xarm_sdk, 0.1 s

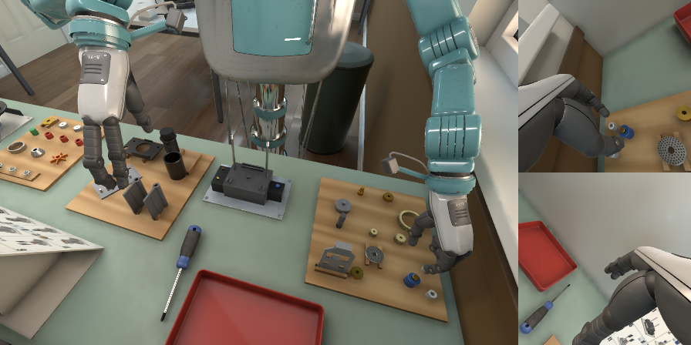R 531 -199 305, 0 0 -100, 100 0 0, 96, tips 15 -12 123, 21 106 124, 4 106 125. L 577 297 112, -1 -1 -100, -97 -23 1, 21, tips 15 -21 124, 16 -72 125, 6 -43 74. Base. Camera 801 0 567, -67 -3 -74, -5 100 1
right.set_servo_cartesian([530.9, -199.2, 305.1, -180.0, 0.1, 90.0])
right.set_gripper_position(850)
right.move_thumb(15.0, -12.0, 123.1)
right.move_index(21.2, 105.6, 124.3)
right.move_middle(4.0, 106.3, 125.3)
left.set_servo_cartesian([576.6, 297.0, 112.4, 179.4, -0.2, -76.5])
left.set_gripper_position(190)
left.move_thumb(15.3, -20.9, 124.5)
left.move_index(15.7, -71.6, 125.3)
left.move_middle(6.3, -43.1, 74.5)
base.move(0.0, 0.0, 0.0)

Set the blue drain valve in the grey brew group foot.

right.set_servo_cartesian([530.9, -199.3, 305.0, -180.0, 0.0, 90.0])
left.set_servo_cartesian([591.1, 310.9, 75.4, 179.9, -0.1, -74.0])
left.set_gripper_position(53)
left.move_thumb(16.3, -35.9, 121.5)
left.move_index(16.7, -57.6, 122.3)
left.move_middle(6.3, -43.1, 72.5)
base.move(-0.2, 0.2, 0.0)
